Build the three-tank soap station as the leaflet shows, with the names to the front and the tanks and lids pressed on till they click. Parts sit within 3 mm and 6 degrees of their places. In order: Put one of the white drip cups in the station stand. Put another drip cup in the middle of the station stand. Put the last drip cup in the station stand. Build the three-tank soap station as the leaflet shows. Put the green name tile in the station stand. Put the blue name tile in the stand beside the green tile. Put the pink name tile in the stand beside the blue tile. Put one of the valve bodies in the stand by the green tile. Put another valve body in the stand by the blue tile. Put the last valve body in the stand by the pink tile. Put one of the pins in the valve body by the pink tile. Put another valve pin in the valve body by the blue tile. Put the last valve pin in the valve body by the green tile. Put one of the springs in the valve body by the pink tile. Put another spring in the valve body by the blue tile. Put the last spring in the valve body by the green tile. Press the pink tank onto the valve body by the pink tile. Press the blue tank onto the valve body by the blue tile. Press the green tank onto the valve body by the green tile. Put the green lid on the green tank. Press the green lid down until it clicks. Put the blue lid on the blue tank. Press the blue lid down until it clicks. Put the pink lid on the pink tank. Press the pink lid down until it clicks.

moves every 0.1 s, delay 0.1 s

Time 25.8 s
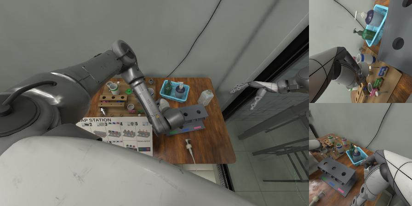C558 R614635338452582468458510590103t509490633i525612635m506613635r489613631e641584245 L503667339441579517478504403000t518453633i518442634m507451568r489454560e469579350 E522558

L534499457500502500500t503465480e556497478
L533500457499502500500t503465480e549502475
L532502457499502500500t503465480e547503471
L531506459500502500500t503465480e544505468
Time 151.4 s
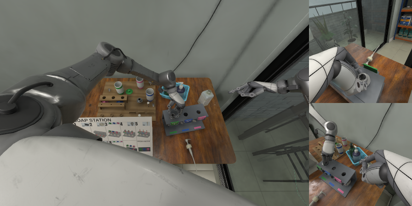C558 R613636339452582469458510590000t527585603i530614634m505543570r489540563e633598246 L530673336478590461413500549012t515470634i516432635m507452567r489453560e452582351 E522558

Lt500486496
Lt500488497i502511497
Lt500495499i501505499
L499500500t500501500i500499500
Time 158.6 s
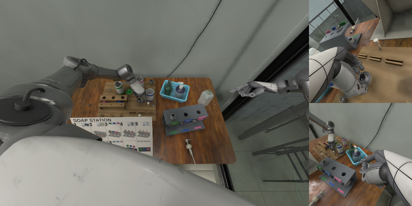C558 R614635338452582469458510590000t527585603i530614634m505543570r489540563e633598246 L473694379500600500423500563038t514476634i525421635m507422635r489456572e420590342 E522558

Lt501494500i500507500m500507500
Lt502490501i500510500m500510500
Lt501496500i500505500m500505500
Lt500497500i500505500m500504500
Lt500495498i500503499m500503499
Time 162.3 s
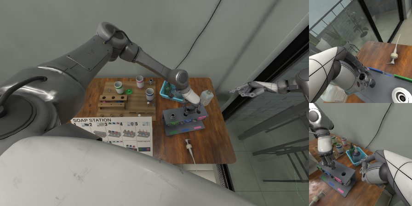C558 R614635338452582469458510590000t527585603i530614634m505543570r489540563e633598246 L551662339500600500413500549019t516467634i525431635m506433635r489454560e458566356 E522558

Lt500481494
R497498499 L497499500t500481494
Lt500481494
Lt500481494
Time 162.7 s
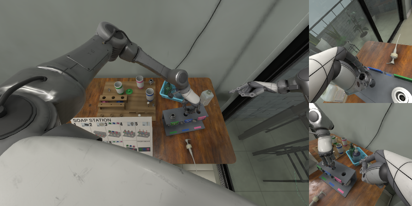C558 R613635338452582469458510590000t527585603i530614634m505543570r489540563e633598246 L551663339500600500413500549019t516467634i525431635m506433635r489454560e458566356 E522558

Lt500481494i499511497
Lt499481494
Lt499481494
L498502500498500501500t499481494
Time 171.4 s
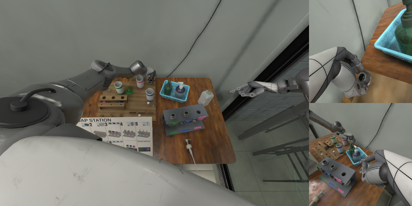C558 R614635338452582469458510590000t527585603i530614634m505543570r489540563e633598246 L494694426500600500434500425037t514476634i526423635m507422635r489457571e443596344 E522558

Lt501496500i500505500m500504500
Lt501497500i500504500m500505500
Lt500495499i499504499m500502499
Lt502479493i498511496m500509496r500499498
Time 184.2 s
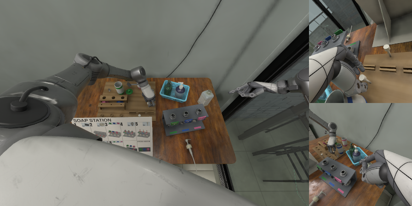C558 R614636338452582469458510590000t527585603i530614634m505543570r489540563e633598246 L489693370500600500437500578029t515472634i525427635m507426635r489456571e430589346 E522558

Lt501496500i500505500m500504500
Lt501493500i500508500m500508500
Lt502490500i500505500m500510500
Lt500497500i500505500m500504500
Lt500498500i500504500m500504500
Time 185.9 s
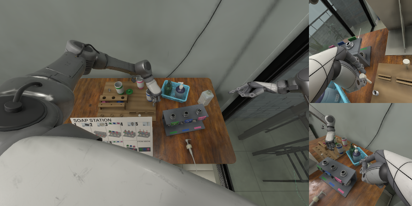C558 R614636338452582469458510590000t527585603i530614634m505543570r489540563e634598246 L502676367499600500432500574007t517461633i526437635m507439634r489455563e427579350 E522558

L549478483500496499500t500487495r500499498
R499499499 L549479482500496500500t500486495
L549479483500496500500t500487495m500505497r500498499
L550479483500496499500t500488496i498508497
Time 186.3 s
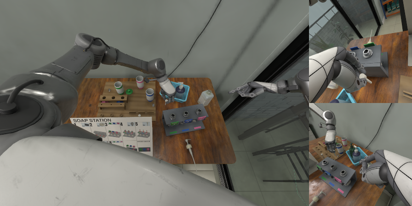C558 R613636338452582469458510590000t527585603i530614634m505543570r489540563e633598246 L523667359499600500428499570008t517462633i526437635m507439635r489454561e437574353 E522558

L549479483500496499500t499488496
L549479483500496499500t500486495
L548479483500496499500t500485495i499509497m500506497
L548480483500496499500t500484495i498510497m500507497
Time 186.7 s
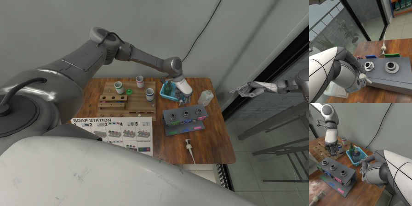C558 R613636338452582469458510590000t527585603i530614634m505543570r489540563e633598246 L544659353500600500424500565008t517461633i525436635m507438634r489453560e451570355 E522558

L548481484500496499500t500484495
L547485484500495499500t500484495m499507497
L544492485500495500500t499486495i498509496m499506497
L532504488500496500500t499488495i499508497
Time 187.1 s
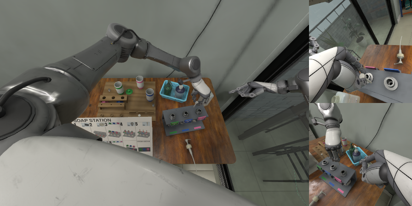C558 R613636338452582469458510590000t527585603i530614634m505543570r489540563e633598246 L565652346500600499420500560008t517461634i525436635m507438635r489453560e467566354 E522558

L519513492501496499500t499489496i499507497m500505498
L506512496t499489496i499508497
Lt499485495i498510497m500506498
Lt499483494i498510496m500507496
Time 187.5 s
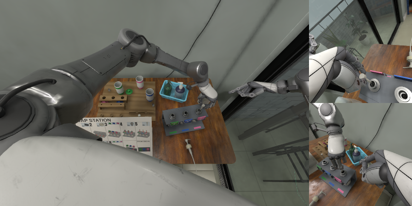C558 R613636338452582469458510590000t527585603i530614634m505543570r489540563e633598246 L572657344500600500417500556008t517462633i526437635m506438635r489453560e476569351 E522558

Lt499483494i498511496
L499499499t499484495m500507497
L498500500498500498500t499483494
L496501502497500496500t499483494
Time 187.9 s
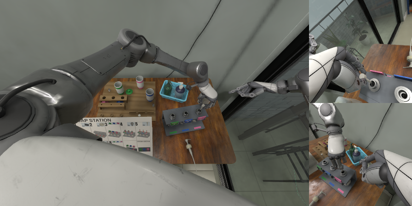C558 R613636338452582469458510590000t527585603i530614634m505543570r489540563e633598246 L572656344500600500418500557007t517462633i526437635m507439634r489453560e476569351 E522558

L495505502t499484494i497509497
L496509501499500498500t499485495m500506497
L498512499t499486495
L499513499t498487496i498509497m500505498
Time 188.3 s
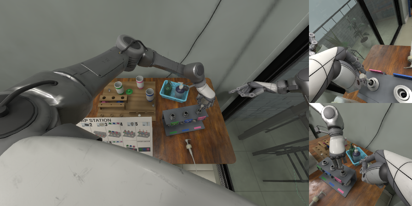C558 R613636338452582469458510590000t527585603i530614634m505543570r489540563e633598246 L571660344504600497418505556008t517461633i526437635m507439635r489453560e474574350 E522558

L499513499t498490497i499508498m499504498
L499513499t498492498i499506498m500503499
L498512499t498492498
L498512499t498493498m500502499
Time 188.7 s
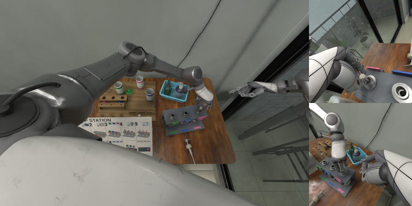C558 R613636338452582469458510590000t527585603i530614634m505543570r489540563e633598246 L572666344504600496418505556008t516462634i526437635m507438635r489453560e475579348 E522558

L498510499t498493498i499505499
L499507499t497493498i499504499
L499503499t497494498
Lt497494498m500502499
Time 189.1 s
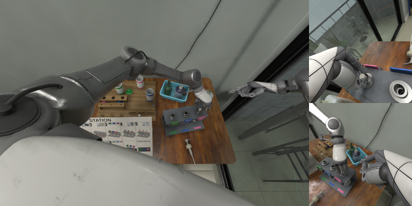C558 R613636338452582469458510590000t527585603i530614634m505543570r489540563e633598246 L572670344504600496418505556009t516463634i526437636m507438635r489453560e476583347 E522558

Lt497495498m500501499
Lt497494498r500501501
Lt497493498m500502499
Lt498491497i499506498m500503499
L498499500t498489497m500504499
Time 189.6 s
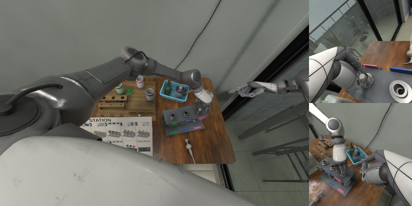C558 R613636338452582469458510590000t527585603i530614634m505543570r489540563e633598246 L572670344504600497418505556009t516463634i526437636m507438635r489454561e476583346 E522558

Lt498489497r500499499
Lt498489497i498507498
Lt497490497
Lt497492497i498506497m500503498
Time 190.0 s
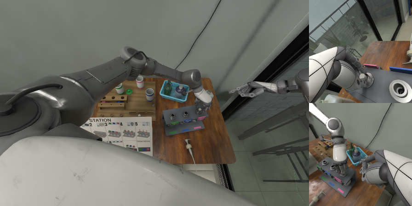C558 R613636338452582469458510590000t527585603i530614634m505543570r489540563e633598246 L571670344504600497418505556008t517462634i526437636m507438635r489453560e476583346 E522558

Lt497493498i499505498m500502499
Lt498496499i499503499m500501500
Lt500499500i500500501m500500501
L498498499t500500499m500499500
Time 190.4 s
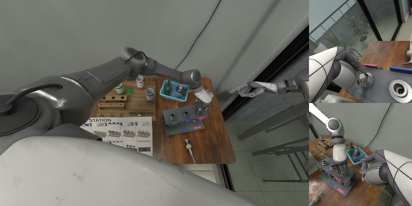C558 R613636338452582469458510590000t527585603i530614634m505543570r489540563e633598246 L571670344504600497418505556009t516463634i526437635m507438635r489453560e476583346 E522558

Lt500501500i500499500
Lm500499500
Lt500501500i500499499m500498500
Lt499504500i500495500m500495500
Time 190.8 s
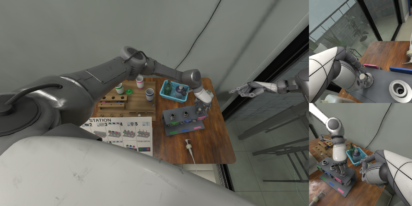C558 R613636338452582469458510590000t527585603i530614634m505543570r489540563e633598246 L571670344504600497418505556012t516464634i526435636m507437635r489453560e475583347 E522558

Lt499507500i500491500m500490500r500502505
Lt499508500m500491500r500503507
Lt499505500r500503507
Lr500501506
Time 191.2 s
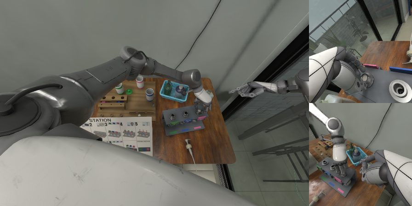C558 R613636338452582469458510590000t527585603i530614634m505543570r489540563e633598246 L571670344504600497418505556026t515470634i526427636m507428635r489455564e475583347 E522558

hold
Lr500500503
L499498499
L496494499
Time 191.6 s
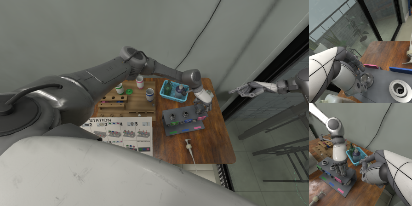C558 R613636338452582469458510590000t527585603i530614634m505543570r489540563e633598246 L571670344504600497418505556030t515473634i526426636m507426635r489456570e475583347 E522558

L489486499500501500500
L476484500500502500500
L459489500500502500500
L447497499500502501500
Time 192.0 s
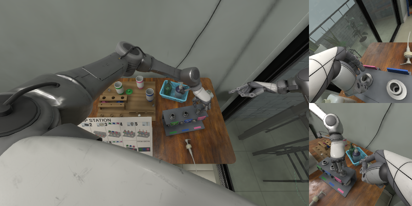C558 R613636338452582469458510590000t527585603i530614634m505543570r489540563e632598246 L567666344504600497418505557030t515473634i526426636m507426635r489456571e470579350 E522558

L442501499500502501500
L442502500500503501500
L443502500500503501500
L444503499500503501500
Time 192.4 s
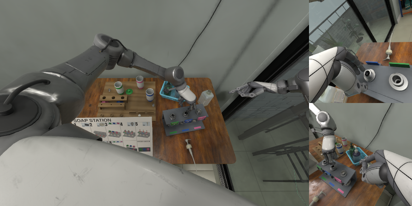C558 R613636338452582469458510590000t527585603i530614634m505543570r489540563e633598246 L545665345503600498420504560030t515473634i526426636m507426635r489456571e450575354 E522558

L443503499500503501500
L443503499499503501500
L443503500499502501500
L443503500500502501500
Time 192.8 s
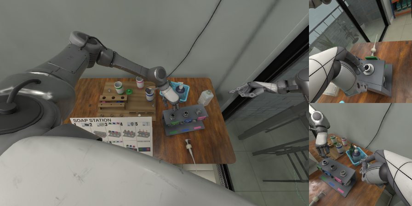C558 R613636338452582469458510590000t527585603i530614634m505543570r489540563e633598246 L521666345503600499422503563030t515473634i526426636m507426635r489456571e430572353 E522558

L443503500500503501500
L444503499500503501500
L445504499500503501500
L448507499500502501500
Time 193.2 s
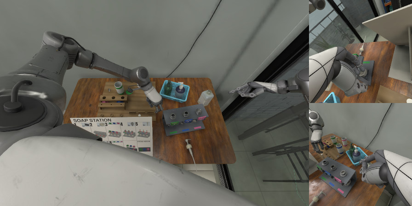C558 R614636338452582469458510590000t527585603i530614634m505543570r489540563e633598246 L497668345502600499425502566030t515473634i526426636m507426635r489456571e412570348 E522558

L452513499500502501500
L461518499500503501500
L475521499500503501500
L488518500
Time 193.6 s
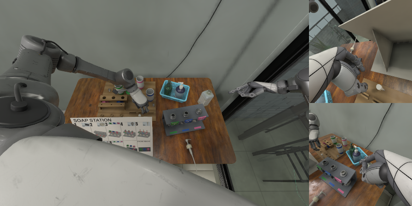C558 R614636338452582469458510590000t527585603i530614634m505543570r489540563e634598246 L478673345502600499427502569030t515473634i526426636m507426635r489456571e400570341 E522558

L497509499
L500501499501500501500
hold
hold
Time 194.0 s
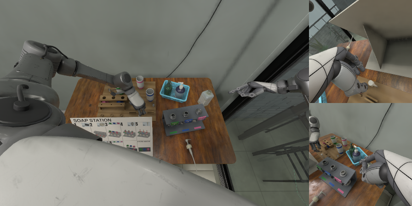C558 R614636338452582469458510590000t527585603i530614634m505543570r489540563e633598246 L474678345501600499428501570030t515473634i526426636m507426635r489456571e399573340 E522558

hold
hold
L501500499
hold
hold
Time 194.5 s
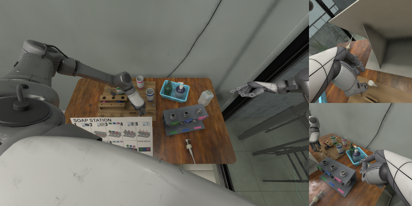C558 R614636338452582469458510590000t527585603i530614634m505543570r489540563e633598246 L474678345500600500428500569030t515473634i526426636m507426635r489456571e399573340 E522558

hold
L500511499
L500523499
L499528499
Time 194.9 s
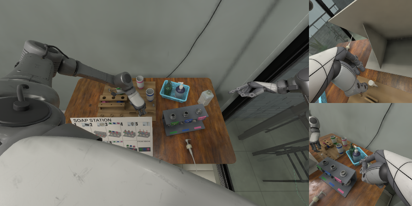C558 R614636338452582469458510590000t527585603i530614634m505543570r489540563e633598246 L475680345500600500428500570030t515473634i526426636m507426635r489456571e400574340 E522558

L499526500
L499521499
L500513499
L500506499
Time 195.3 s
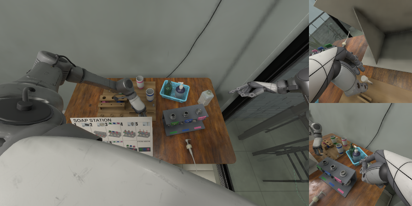C558 R614636338452582469458510590000t527585603i530614634m505543570r489540563e633598246 L474691345500600499428501570030t515473634i526426636m507426635r489456571e403583339 E522558

hold
hold
hold
Lt500497500i500505499m500503500
L500499499t501494500i500507499m500507500
